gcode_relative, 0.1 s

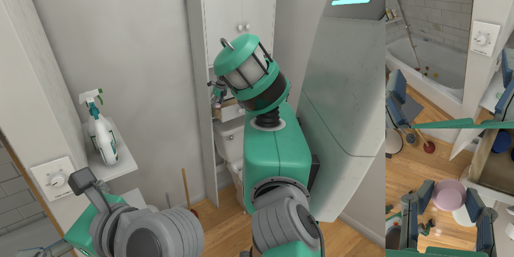R 294 -653 1095, 24 -20 -95, -64 -77 0, 44. L 395 420 1339, 97 -19 -16, -16 -97 18, 116. Base. Camera 92 598 1602, 26 -85 -46, -97 -23 -11

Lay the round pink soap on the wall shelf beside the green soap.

T1 G91 G1 X10.7 Y22.4 Z-3.2 A0.0 B-0.2 C0.8 S31.2
T2 G91 G1 X0.4 Y0.3 Z-0.2
